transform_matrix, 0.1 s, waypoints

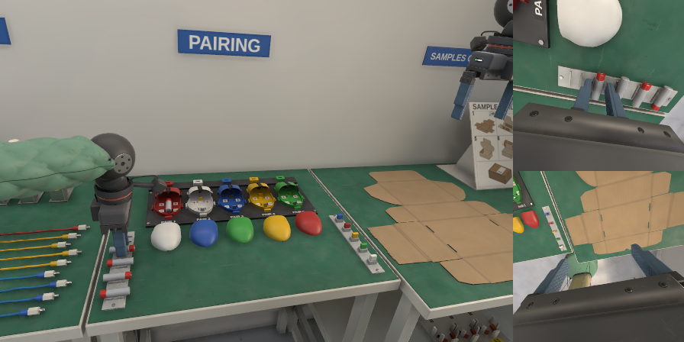R 644 -438 332, 0 0 -100, 0 -100 0, 110. L 717 313 21, 0 0 -100, -100 3 0, 25. Base. Camera 123 217 494, 85 -27 -45, -26 -96 8
right matrix: 1.000 0.001 -0.002 0.644 0.001 -1.000 0.001 -0.438 -0.002 -0.001 -1.000 0.332; gripper: 0.110
left matrix: -0.027 -1.000 -0.003 0.717 -1.000 0.027 -0.002 0.313 0.002 0.003 -1.000 0.021; gripper: 0.025
base: 0.000 0.000 0.000

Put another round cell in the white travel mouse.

right matrix: 1.000 0.001 -0.001 0.644 0.001 -1.000 0.001 -0.438 -0.001 -0.001 -1.000 0.332
left matrix: -0.022 -1.000 -0.003 0.718 -1.000 0.022 -0.001 0.314 0.002 0.003 -1.000 0.021; gripper: 0.000
